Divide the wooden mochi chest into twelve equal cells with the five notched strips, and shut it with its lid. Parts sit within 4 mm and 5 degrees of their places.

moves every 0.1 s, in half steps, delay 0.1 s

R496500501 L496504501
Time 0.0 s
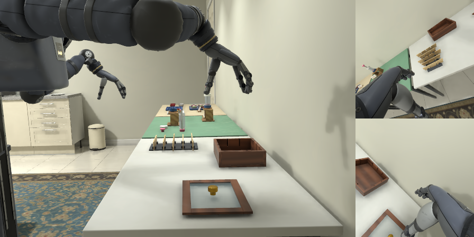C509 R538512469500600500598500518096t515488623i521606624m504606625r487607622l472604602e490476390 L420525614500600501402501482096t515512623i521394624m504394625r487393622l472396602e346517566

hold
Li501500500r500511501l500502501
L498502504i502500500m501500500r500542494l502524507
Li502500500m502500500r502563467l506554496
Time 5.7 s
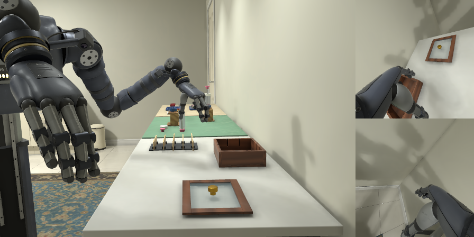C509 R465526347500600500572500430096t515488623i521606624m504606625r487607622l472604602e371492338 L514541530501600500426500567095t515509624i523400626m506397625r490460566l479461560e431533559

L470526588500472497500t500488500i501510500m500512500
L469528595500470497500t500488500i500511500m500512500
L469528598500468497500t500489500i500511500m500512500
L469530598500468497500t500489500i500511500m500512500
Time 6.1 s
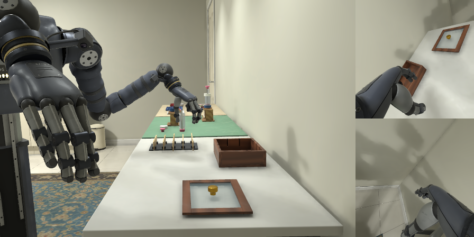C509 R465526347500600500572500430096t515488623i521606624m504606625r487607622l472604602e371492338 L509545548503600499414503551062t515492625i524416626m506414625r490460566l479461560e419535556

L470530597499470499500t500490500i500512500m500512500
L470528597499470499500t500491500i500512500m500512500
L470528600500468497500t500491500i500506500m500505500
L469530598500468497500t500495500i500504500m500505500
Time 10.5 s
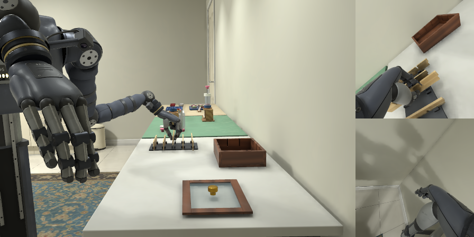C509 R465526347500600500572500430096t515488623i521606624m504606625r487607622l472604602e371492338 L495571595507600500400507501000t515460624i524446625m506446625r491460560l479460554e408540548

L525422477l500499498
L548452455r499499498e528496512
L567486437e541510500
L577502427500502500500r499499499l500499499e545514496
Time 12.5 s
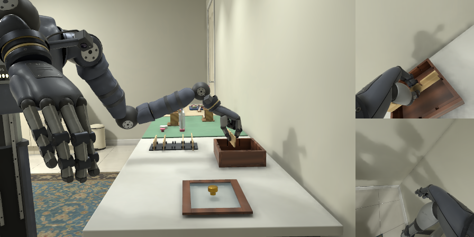C509 R465526347500600500572500430096t515488623i521606624m504606625r487607622l472604602e371492338 L554563539507600500400507503000t515460624i523446625m506446625r490457556l478458551e450542543

hold
L499504499503502497500
L499508499503502494500
L499518499504500493500
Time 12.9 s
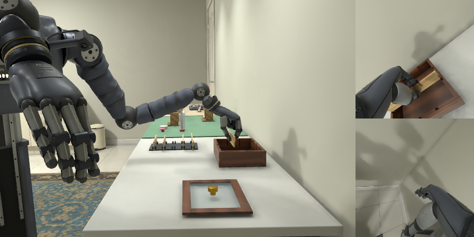C509 R465526347500600500572500430096t515488623i521606624m504606625r487607622l472604602e371492338 L554563538509600501400509504000t515460624i523446625m507446625r490457556l478458551e450542543

L499526499504500493500
L499528499
L497526500
L499516501
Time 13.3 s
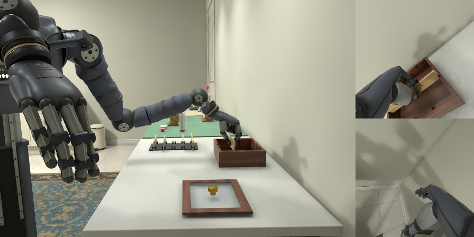C509 R465526347500600500572500430096t515488623i521606624m504606625r487607622l472604602e371492338 L554568538512599503401512504000t515460624i523446625m507446625r490457556l478458551e447544541

hold
hold
hold
L500496500
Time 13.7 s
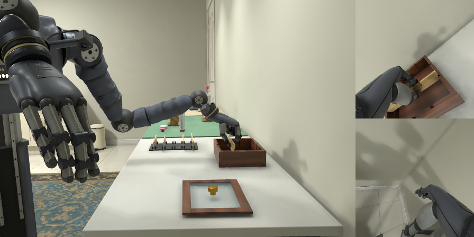C509 R465526347500600500572500430096t515488623i521606624m504606625r487607622l472604602e371492338 L554569538512599503401512504000t515460624i523446625m507446625r490457556l478458551e446545541

L499492499
L499494499
L500498500
hold
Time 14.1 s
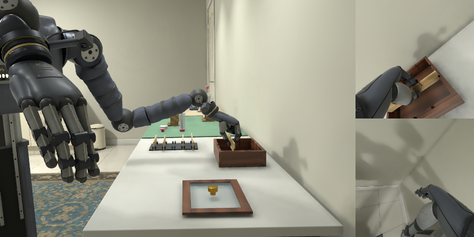C509 R465526347500600500572500430096t515488623i521606624m504606625r487607622l472604602e371492338 L553568538512599503401512504000t515460624i523446625m507446625r490457556l478458551e447544541

hold
L500504500501500501500
L501506499503498503500
L503510500503498503500
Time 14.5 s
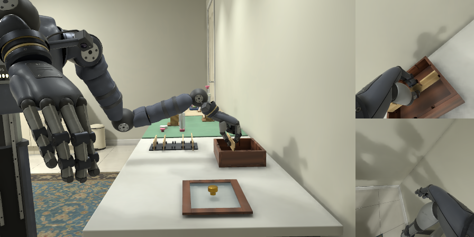C509 R465526347500600500572500430096t515488623i521606624m504606625r487607622l472604602e371492338 L553568538511599503401511504000t515460624i523446625m507446625r490457556l478458551e447544542

L503512500
hold
hold
hold
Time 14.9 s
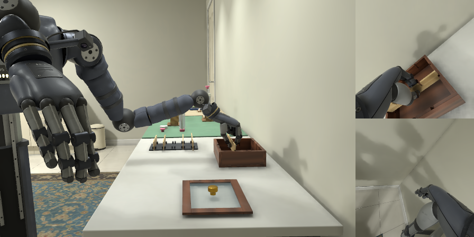C509 R465526347500600500572500430096t515488623i521606624m504606625r487607622l472604602e371492338 L554570538510599504401510503000t515460624i523446625m507446625r490457556l478458551e448544541

L500504500
L500508500503498500500
L500510500
L499512499
L500512500
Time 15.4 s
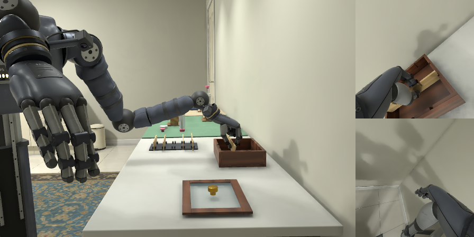C509 R465526347500600500572500430096t515488623i521606624m504606625r487607622l472604602e371492338 L554571538510599506401510503000t515460624i523446625m507446625r490457556l478458551e447545541

L500512500
L500512500
L500514500
L500512500
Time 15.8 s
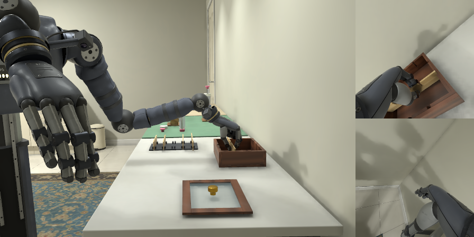C509 R465526347500600500572500430096t515488623i521606624m504606625r487607622l472604602e371492338 L554573538510599506401510503000t515460624i523446625m507446625r490457556l478458551e447545540

L499512501
L499514501
L500514500
L500512500
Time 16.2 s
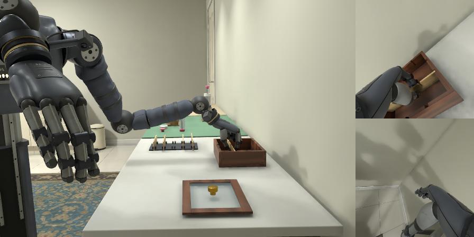C509 R465526347500600500572500430096t515488623i521606624m504606625r487607622l472604602e371492338 L554576538510599506401510503000t515460624i523446625m507446625r490457556l478458551e446546540

L500512500
L500514500
L500512500
L500508500
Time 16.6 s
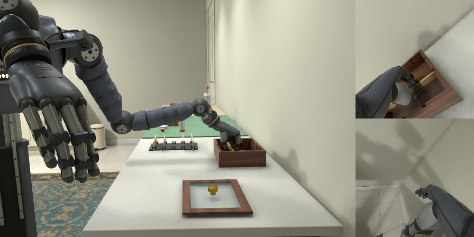C509 R465526347500600500572500430096t515488623i521606624m504606625r487607622l472604602e371492338 L554578538510599506401510503000t515460624i523446625m507446625r490457556l478458551e446546539

hold
hold
Lt501495498i500502499m500503498
Lt500501500i500501500m500501500
Lt500501500i500498500m500498500
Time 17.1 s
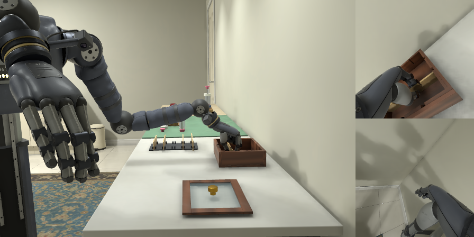C509 R465526347500600500572500430096t515488623i521606624m504606625r487607622l472604602e371492338 L554579538510599506401510503001t515461624i524445625m507446625r490457556l478458551e446546539

Lt500502500i500497500m500497500
Lt500503500i500496500m500496500
Lt500503500
Li500497500m500497500r500502504l500501503
Lt500502500r500501503
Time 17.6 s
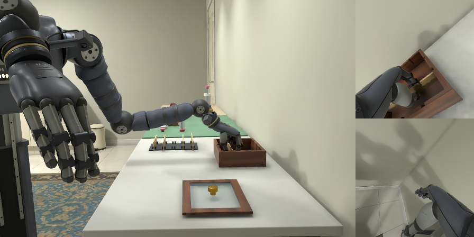C509 R465526347500600500572500430096t515488623i521606624m504606625r487607622l472604602e371492338 L554579538510599506401510503008t515464624i524442625m507442625r490457556l478458551e446546539

L500496500t500506500i500494500m500494500r500502507l501502506
L500486500r500501504l500501503
L500466500r500500504l500500503
L500442500r500500502l500500502
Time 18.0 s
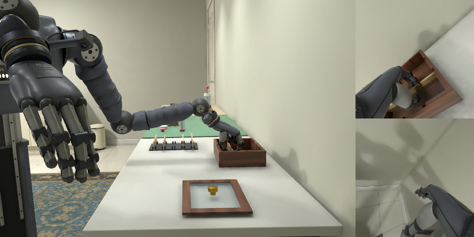C509 R465526347500600500572500430096t515488623i521606624m504606625r487607622l472604602e371492338 L554577538510599506401510503018t515469624i524436625m507436625r490459562l478460556e446546539

L491432514r500500502
L476438536t500501501
L461458558499500501500r500500501l501500501
L451482576497500503500r500501501
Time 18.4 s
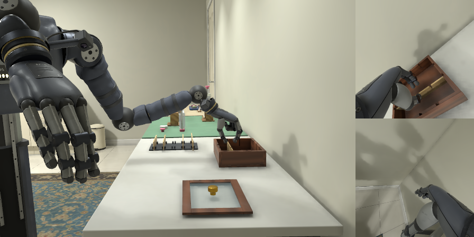C509 R465526347500600500572500430096t515488623i521606624m504606625r487607622l472604602e371492338 L552564542511599506401510503021t515471624i524435625m507435625r490459564l478460558e446543544

L446498583497500503500
L445504585r500501501l500501501
L445502585499500501500
L444502583497500503500
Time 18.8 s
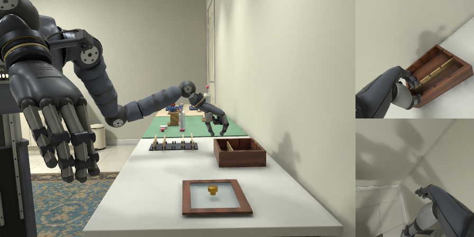C509 R465526347500600500572500430096t515488623i521606624m504606625r487607622l472604602e371492338 L540561560509599504400509502022t515472625i524435625m507435625r490460566l479461559e437541550

L445502585
L445502585499498501500
L445504585497498503500e474486516
L445504585
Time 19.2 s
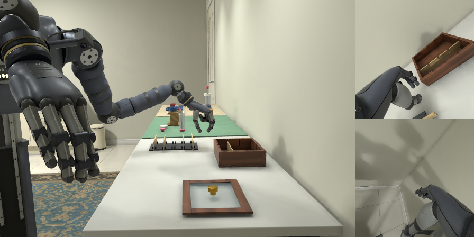C509 R465526347500600500572500430096t515488623i521606624m504606625r487607622l472604602e371492338 L528561578508600502400508502022t515472625i524435625m507435625r490460566l478461560e428538554

L453516572499500501500
L464540553
L481548532
L493540513
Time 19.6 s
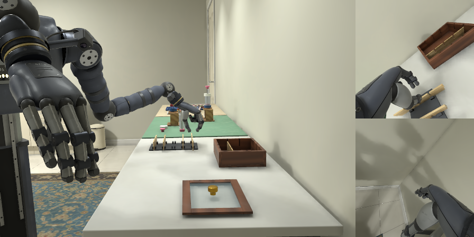C509 R465526347500600500572500430096t515488623i521606624m504606625r487607622l472604602e371492338 L518565594507600501400507501022t515472625i524435625m507435625r490460566l478461560e424536556

L499526501500500500500
hold
hold
L500502500
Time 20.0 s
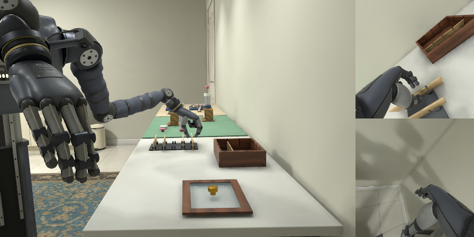C509 R465526347500600500572500430096t515488623i521606624m504606625r487607622l472604602e371492338 L517571595507600500400507502022t515472625i524435625m507435625r490460566l478461560e424537555

hold
L500506500
L500514500
L500524500t501497499
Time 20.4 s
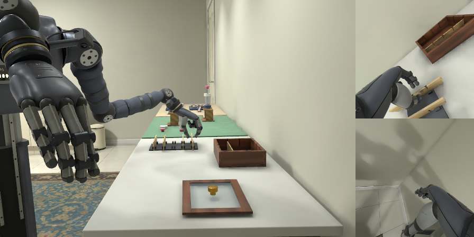C509 R465526347500600500572500430096t515488623i521606624m504606625r487607622l472604602e371492338 L517571595507600500400507502022t515472625i524435625m507435625r490460566l478461560e424537555

L500534500t501493498i500502499m499503499r500499499l501500499
L500536500499500501500t500496500i500503500m499503500r500499500l501500500
L500530500t500498500i500501500m500501500
L500518500t501493498i499504499m500503499r500500498l500499498
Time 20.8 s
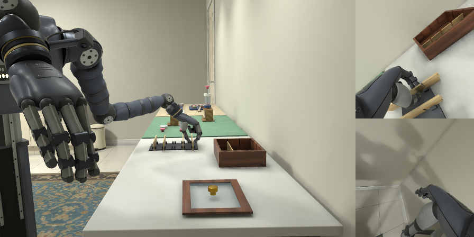C509 R465526347500600500572500430096t515488623i521606624m504606625r487607622l472604602e371492338 L517578595506600500400506501015t515467624i524437625m506437625r490459566l479461559e425538554

L500508500t500500499i499500500m500501500r500501500l500499500
Lt500495499i500502500m500503499r500500499l500500499
L500502500t499503502i501500501m500501501r500500501l500500501
Lt499501502i501503501m500503501r500500501
Lt500499501i500504500m500503501l500500501
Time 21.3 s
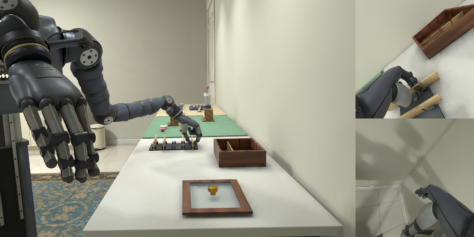C509 R465526347500600500572500430096t515488623i521606624m504606625r487607622l472604602e371492338 L517579595506600500400506501009t515463623i523439625m506440624r490460565l479461559e425539553

Lt500496500i500505500m500505500
Lt500495500i500506500m500505500
Lt500496500i500505500m500505500
L500500500t500499500i500503500m500501500
